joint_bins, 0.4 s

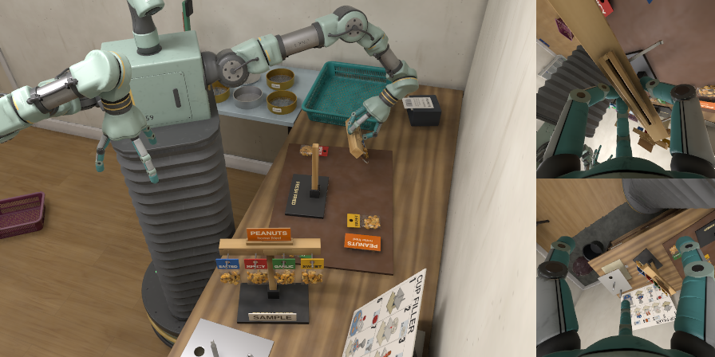R joints 111 22 -74 108 -112 133 134, 379 -55 1243, 0 0 -100, 0 100 0, 142, tips 0 -82 147, 71 41 147, -71 41 147. L joints 20 106 -98 70 -40 94 -40, 48 608 948, -1 -67 -74, 34 69 -63, 24, tips 0 31 147, 9 -11 142, -9 -12 142. Torso joints 435. Base. Camera 1283 119 1950, -73 11 -68, 20 98 -5

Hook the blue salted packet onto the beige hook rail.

128 127 128 128 128 128 128 255 128 128 128 128 128 128 128 128 128 129 123 116 153 142 99 136 17 128 128 128 128 128 128 128 128 128 128 128 128 128
